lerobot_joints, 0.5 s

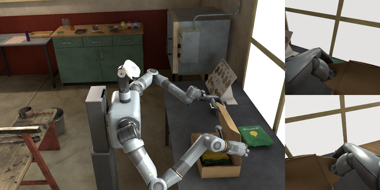R joints 24 33 -12 112 25 -63 76, 677 -191 248, 42 62 -66, 87 -48 11, 1, tips 17 38 123, 24 54 124, 6 57 124, -14 60 122. L joints 52 81 -63 118 23 -40 133, 666 196 250, 47 -59 -66, -83 -55 -10, 3, tips 16 -37 123, 24 -57 124, 6 -58 125, -14 -60 122. Torso joints 634. Base. Camera 191 -1305 1210, -3 87 -48, 100 1 -4
{"right_j1.pos": 23.8, "right_j2.pos": 33.2, "right_j3.pos": -11.7, "right_j4.pos": 112.5, "right_j5.pos": 24.9, "right_j6.pos": -63.1, "right_j7.pos": 76.1, "right_grip.pos": 1, "right_thumb_x.pos": 16.5, "right_thumb_y.pos": 38.1, "right_thumb_z.pos": 122.7, "right_index_x.pos": 24.1, "right_index_y.pos": 53.7, "right_index_z.pos": 123.7, "right_middle_x.pos": 5.6, "right_middle_y.pos": 56.8, "right_middle_z.pos": 124.4, "right_ring_x.pos": -13.7, "right_ring_y.pos": 59.6, "right_ring_z.pos": 122.4, "left_j1.pos": 52.4, "left_j2.pos": 81.2, "left_j3.pos": -63.1, "left_j4.pos": 118.1, "left_j5.pos": 22.6, "left_j6.pos": -40.3, "left_j7.pos": 133.2, "left_grip.pos": 4, "left_thumb_x.pos": 16.1, "left_thumb_y.pos": -37.2, "left_thumb_z.pos": 122.7, "left_index_x.pos": 24.4, "left_index_y.pos": -56.5, "left_index_z.pos": 123.5, "left_middle_x.pos": 5.6, "left_middle_y.pos": -57.6, "left_middle_z.pos": 124.7, "left_ring_x.pos": -13.7, "left_ring_y.pos": -60.5, "left_ring_z.pos": 122.3, "t1.pos": 634.3, "forward.pos": 0.0, "left.pos": 0.0, "turn_left.pos": 0.0}

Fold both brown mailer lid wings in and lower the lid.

{"right_j1.pos": 23.0, "right_j2.pos": 25.3, "right_j3.pos": -17.1, "right_j4.pos": 114.7, "right_j5.pos": 0.4, "right_j6.pos": -73.4, "right_j7.pos": 94.6, "right_grip.pos": 2, "right_thumb_x.pos": 18.1, "right_thumb_y.pos": 39.1, "right_thumb_z.pos": 122.7, "right_index_x.pos": 24.1, "right_index_y.pos": 55.0, "right_index_z.pos": 123.7, "right_middle_x.pos": 5.6, "right_middle_y.pos": 56.9, "right_middle_z.pos": 123.5, "right_ring_x.pos": -13.7, "right_ring_y.pos": 56.3, "right_ring_z.pos": 120.4, "left_j1.pos": 53.6, "left_j2.pos": 74.1, "left_j3.pos": -63.6, "left_j4.pos": 122.5, "left_j5.pos": 16.9, "left_j6.pos": -65.7, "left_j7.pos": 146.9, "left_grip.pos": 0, "left_thumb_x.pos": 18.1, "left_thumb_y.pos": -48.5, "left_thumb_z.pos": 119.1, "left_index_x.pos": 24.4, "left_index_y.pos": -51.6, "left_index_z.pos": 122.6, "left_middle_x.pos": 5.6, "left_middle_y.pos": -54.0, "left_middle_z.pos": 123.2, "left_ring_x.pos": -13.7, "left_ring_y.pos": -56.5, "left_ring_z.pos": 120.4, "t1.pos": 634.8, "forward.pos": 0.0, "left.pos": 0.0, "turn_left.pos": 0.0}
